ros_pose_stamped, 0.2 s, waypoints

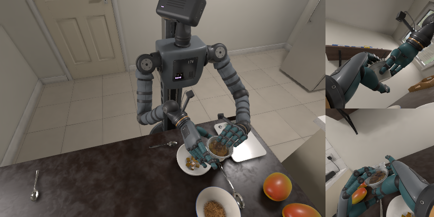R 530 -27 957, 49 77 -41, 87 -44 23, 90, tips 14 12 127, 26 143 97, 3 89 127, -14 82 125, -29 104 102. L 521 -14 952, 49 -86 -14, -10 11 -99, 89, tips 15 5 124, 21 -98 126, 4 -99 125, -12 -99 122, -27 -96 106. Camera 764 -272 1464, -67 16 -73, 25 97 -1
right_pose: {position: {x: 0.5299, y: -0.0272, z: 0.9571}, orientation: {x: -0.680, y: -0.493, z: -0.506, w: 0.198}}
right_gripper: {position: 0.0899}
right_thumb: {thumb_x: 0.0143, thumb_y: 0.0115, thumb_z: 0.1273}
right_index: {index_x: 0.0264, index_y: 0.1434, index_z: 0.0968}
right_middle: {middle_x: 0.0031, middle_y: 0.0893, middle_z: 0.1269}
right_ring: {ring_x: -0.0139, ring_y: 0.0817, ring_z: 0.1251}
right_little: {little_x: -0.0287, little_y: 0.1045, little_z: 0.1022}
left_pose: {position: {x: 0.5211, y: -0.0137, z: 0.9518}, orientation: {x: -0.205, y: 0.727, z: -0.636, w: 0.159}}
left_gripper: {position: 0.0887}
left_thumb: {thumb_x: 0.0151, thumb_y: 0.0052, thumb_z: 0.1243}
left_index: {index_x: 0.0206, index_y: -0.0984, index_z: 0.1257}
left_middle: {middle_x: 0.0041, middle_y: -0.0986, middle_z: 0.1251}
left_ring: {ring_x: -0.0123, ring_y: -0.0993, ring_z: 0.1218}
left_little: {little_x: -0.0274, little_y: -0.0963, little_z: 0.1064}

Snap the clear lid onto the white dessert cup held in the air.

right_pose: {position: {x: 0.5300, y: -0.0280, z: 0.9585}, orientation: {x: -0.679, y: -0.493, z: -0.506, w: 0.198}}
right_gripper: {position: 0.0751}
right_thumb: {thumb_x: 0.0131, thumb_y: 0.0241, thumb_z: 0.1266}
right_index: {index_x: 0.0263, index_y: 0.1431, index_z: 0.0967}
right_middle: {middle_x: 0.0030, middle_y: 0.0826, middle_z: 0.1262}
right_ring: {ring_x: -0.0132, ring_y: 0.0763, ring_z: 0.1248}
right_little: {little_x: -0.0284, little_y: 0.1047, little_z: 0.1022}
left_pose: {position: {x: 0.5261, y: -0.0203, z: 0.9531}, orientation: {x: -0.184, y: 0.711, z: -0.659, w: 0.164}}
left_gripper: {position: 0.0883}
left_thumb: {thumb_x: 0.0151, thumb_y: 0.0054, thumb_z: 0.1242}
left_index: {index_x: 0.0206, index_y: -0.0985, index_z: 0.1259}
left_middle: {middle_x: 0.0041, middle_y: -0.0984, middle_z: 0.1251}
left_ring: {ring_x: -0.0123, ring_y: -0.0992, ring_z: 0.1218}
left_little: {little_x: -0.0273, little_y: -0.0991, little_z: 0.1049}
